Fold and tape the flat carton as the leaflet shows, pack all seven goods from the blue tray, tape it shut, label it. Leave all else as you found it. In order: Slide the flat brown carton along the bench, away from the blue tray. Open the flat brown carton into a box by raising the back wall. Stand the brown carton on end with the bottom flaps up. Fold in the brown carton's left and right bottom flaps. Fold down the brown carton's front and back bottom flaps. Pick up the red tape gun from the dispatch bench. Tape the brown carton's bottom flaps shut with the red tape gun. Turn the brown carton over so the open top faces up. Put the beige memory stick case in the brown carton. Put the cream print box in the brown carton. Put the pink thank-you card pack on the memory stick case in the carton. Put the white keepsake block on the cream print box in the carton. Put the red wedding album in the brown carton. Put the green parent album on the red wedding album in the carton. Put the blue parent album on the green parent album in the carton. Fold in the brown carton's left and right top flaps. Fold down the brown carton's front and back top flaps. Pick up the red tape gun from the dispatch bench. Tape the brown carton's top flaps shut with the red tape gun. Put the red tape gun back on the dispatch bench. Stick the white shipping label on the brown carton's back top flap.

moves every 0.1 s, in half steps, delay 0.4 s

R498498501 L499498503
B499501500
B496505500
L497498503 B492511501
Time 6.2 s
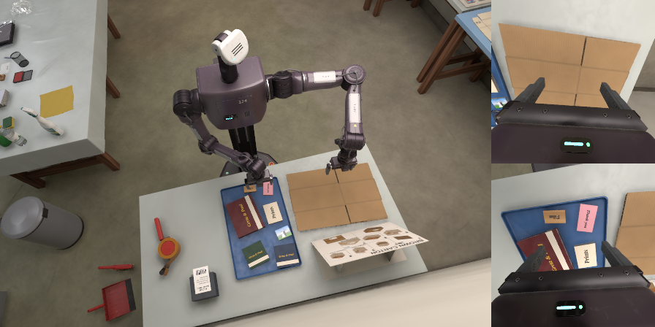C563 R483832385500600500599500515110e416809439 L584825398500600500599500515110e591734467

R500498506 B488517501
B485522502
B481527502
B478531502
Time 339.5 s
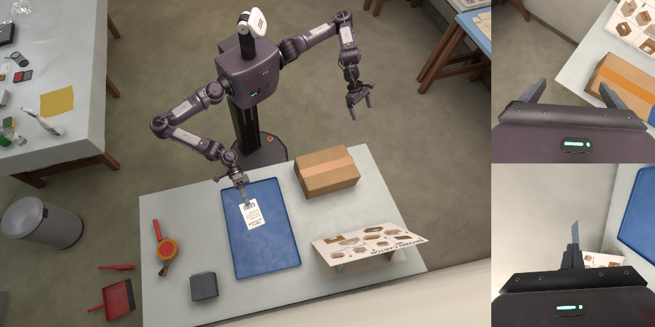C563 R475778343539525411489597523000e374754433 L615791459536582455426495433098e598738563

R594526582501458504500 L480510471506468519500
R594528582501458504500 L478512472506470519493
R591528581503458501500 L478514472508470516500e482470430
R590528583503458501500 L478512472508470516494e478470429
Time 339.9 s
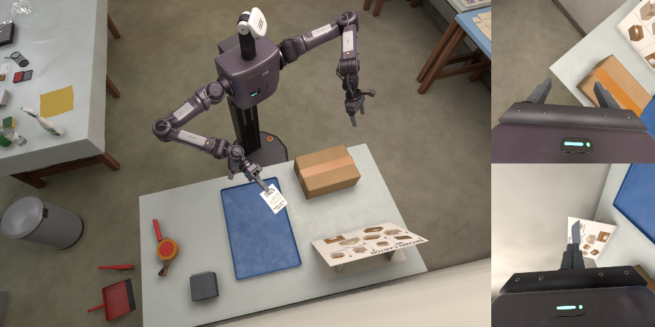C563 R496785361565527429480596519000e376757430 L611795452533589468445490417084e599729547

R588528584501458502500e557532462 L478508472506470517500e482486434
R588526584501458504500 L476512474506468519493e481492437
R588526584501458504500 L478512474506470519500e479494438
R588528584501458502500 L478512472506470517494e479498438
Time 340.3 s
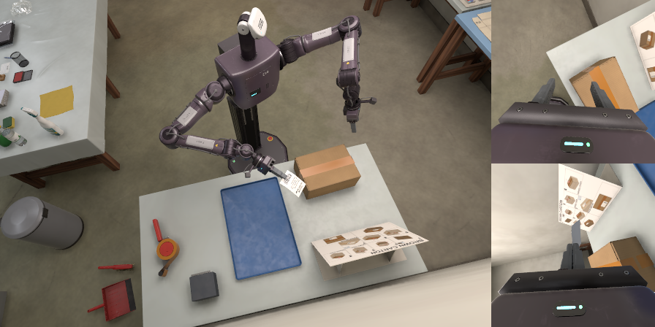C563 R518791378583530453473596513000e384765423 L606798445527594480468489406070e596723531

R588528584501458502500 L475512470506470517500e475498439
R585526583503458503500 L473512471506470519493e470498438
R583526584503458503500 L476510472506468519500e473506439
R577524577501460502500 L478508474505472515500
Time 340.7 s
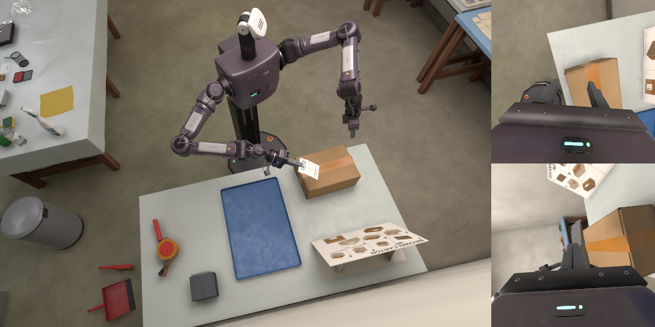C563 R537797396593532482468595504000e397772415 L601800438517598490493492401057e592720518

R547514550501476502500 L487506486503484509500
hold
R495498504 L495496504
hold
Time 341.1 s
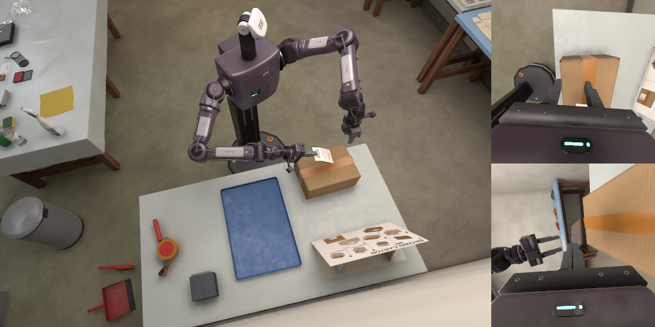C563 R557804415593534514467594495000e417778409 L596803431504600498518498402044e587720506

hold
hold
L500502500
R498502501 L500500500
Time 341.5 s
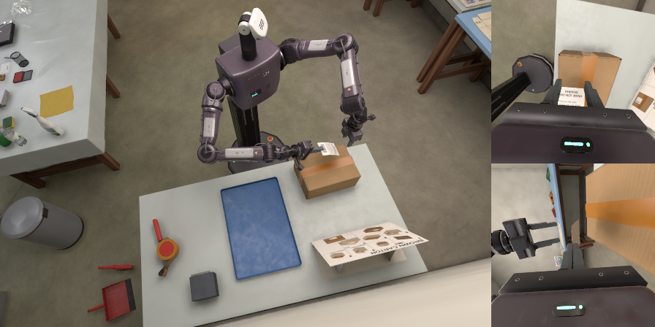C563 R563806421591534524467594492000e424779408 L594804429500600500525500403044e586721503

hold
hold
hold
hold
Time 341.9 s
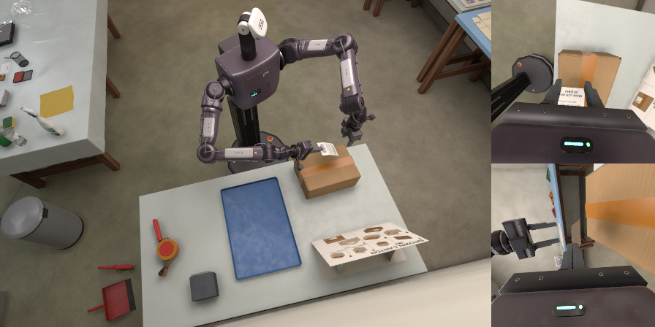C563 R563806420591534524467594492000e424779408 L594804428500600500525500403044e585721502

R501526502 L490518501
R501552502 L483536499
R501562502 L478542499
R499558503 L478540497
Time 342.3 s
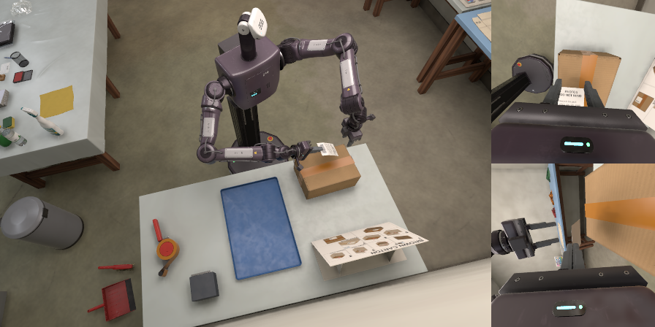C563 R563806420591534524467594492000e424779408 L594804428500600500525500403044e585721502

R496546501498500501500 L476538498
R494534502497500503500 L473534496
R492526501498500505500 L472532497
R492524501498500507500 L473532496
